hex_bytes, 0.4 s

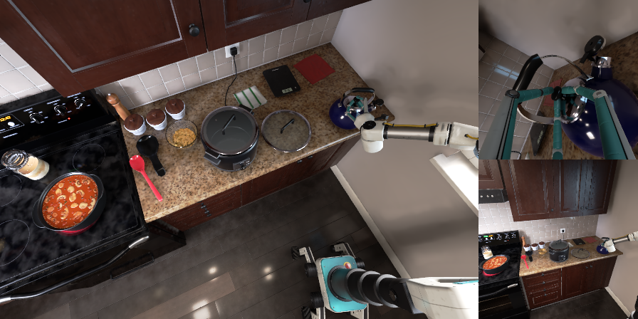R 577 950 758, 9 27 96, -1 96 -27, 17, tips 0 -18 199, 13 5 198, -12 5 198. Base. Camera 1099, -2 91 42, 100 2 0

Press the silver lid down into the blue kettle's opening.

8027FE7F1800800800C638007B380187C85E80E77986B80E800800800
